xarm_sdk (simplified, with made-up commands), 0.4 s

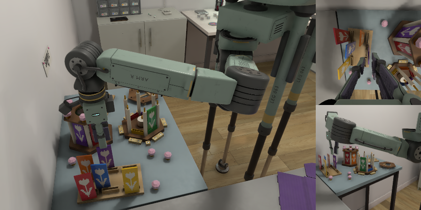R 763 -52 147, 0 1 -100, -44 -90 0, 18. Base. Camera 958 420 617, -53 -61 -59, -76 66 -1
arm.set_servo_cartesian([763.2, -52.2, 146.6, -179.8, 0.3, -25.9])
arm.set_gripper_position(127)
base.move(0.0, 0.0, 0.0)

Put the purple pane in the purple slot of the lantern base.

arm.set_servo_cartesian([762.6, -53.5, 114.3, -180.4, -0.1, -25.9])
base.move(-0.1, 0.0, 0.0)
